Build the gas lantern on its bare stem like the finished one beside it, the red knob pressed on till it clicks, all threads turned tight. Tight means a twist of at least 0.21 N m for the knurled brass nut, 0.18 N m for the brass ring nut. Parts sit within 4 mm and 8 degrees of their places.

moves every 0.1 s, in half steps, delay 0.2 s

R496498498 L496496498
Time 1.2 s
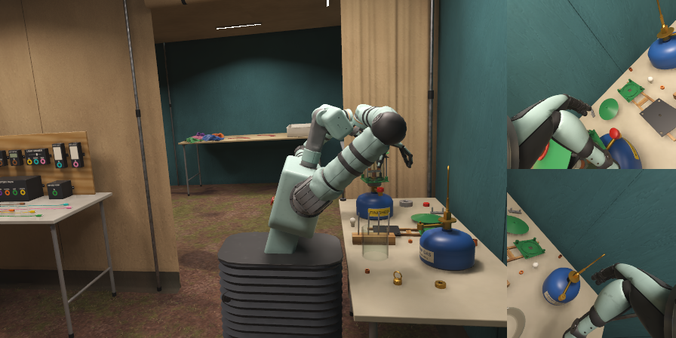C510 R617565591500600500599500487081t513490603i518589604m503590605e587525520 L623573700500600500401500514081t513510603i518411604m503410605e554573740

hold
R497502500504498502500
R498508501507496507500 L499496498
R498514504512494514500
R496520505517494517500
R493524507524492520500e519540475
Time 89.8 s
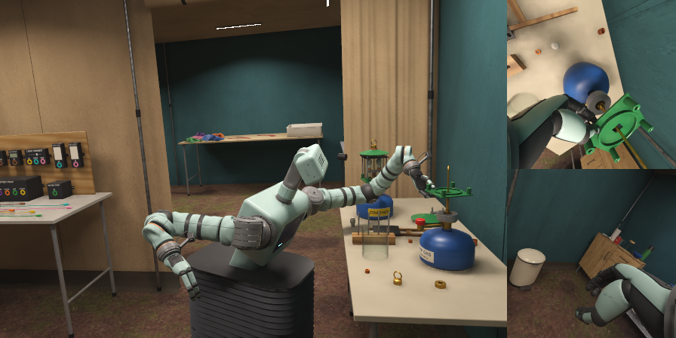C510 R450621486533594487535475410030t512518604i517560605m504560605e409601582 L656595599520500402500400500000t513459602i518449604m503448603e621618690

L497544502
L497530502
L497516500
L499506498
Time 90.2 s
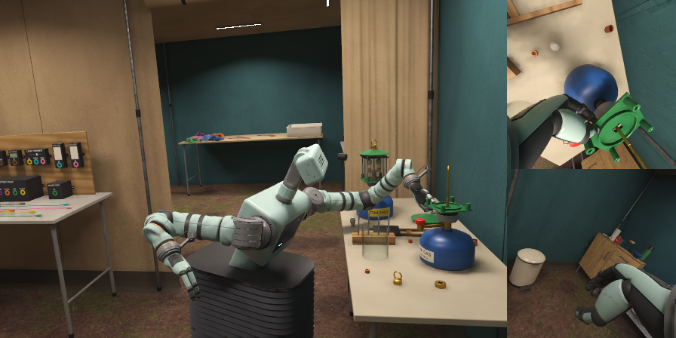C510 R450621486533594487535475410030t512518604i517560605m504560605e409601582 L656606599520501402500400500000t513459602i518449604m503448603e619626692

hold
hold
hold
L500496503500502500500
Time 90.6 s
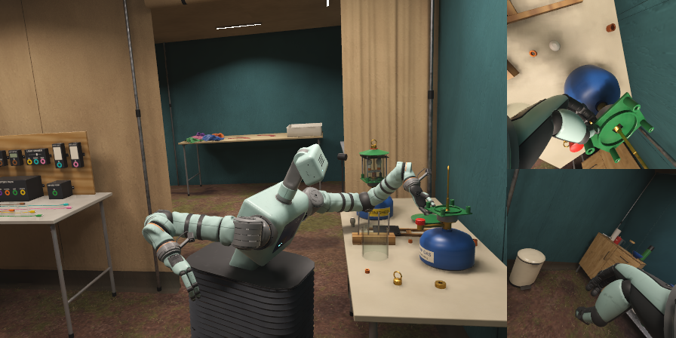C510 R450621486533594487535475410030t512518604i517560605m504560605e409601582 L656607599519501402501400499000t513459602i518449604m503448603e619627692

L500498503500504497500
L498500501500504497500
L498502501
L498502501
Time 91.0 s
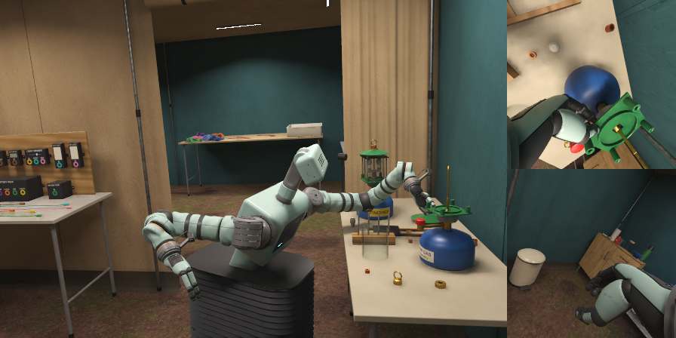C510 R450621486533594487535475410030t512518604i517560605m504560605e409601582 L656608599517501402500400499000t513459602i518449604m503448603e619627692

L497502502
L497502502
L498500501
hold
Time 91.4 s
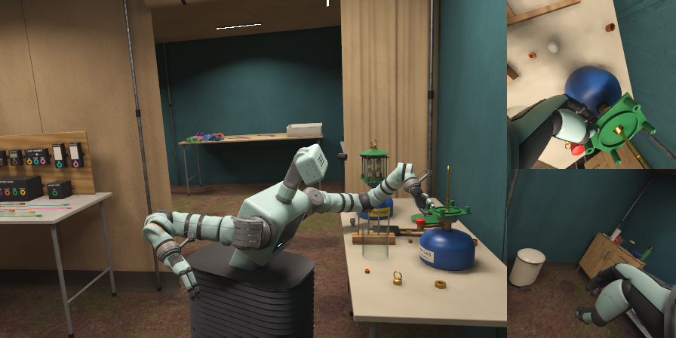C510 R450621486533594487535475410030t512518604i517560605m504560605e409601582 L656609599517501401500400499000t513459602i518449604m503448603e618628692

hold
L498498501t502482490i499515493m501504498
Lt501500500i500501500m500501500
Lt500501500i500499500m500499500
Lt500501500i500498500m499498500
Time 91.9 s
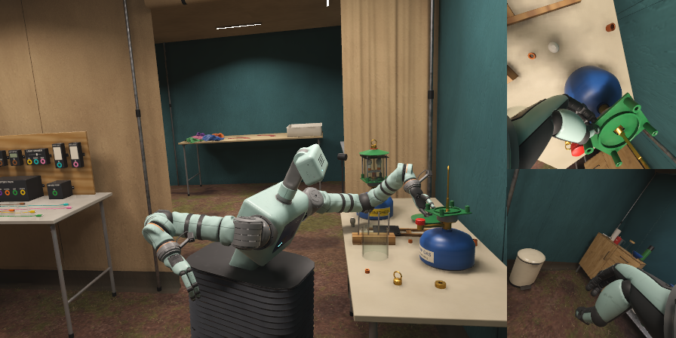C510 R450621486533594487535475410030t512518604i517560605m504560605e409601582 L656609599517501401500400499000t513460602i518449604m503448603e618628693

Lt500501499i500498500m500497500
Lt500502499i500498500m500497500
Lt500511501i500495501m500496501
Lt500513502i500495501m500497501
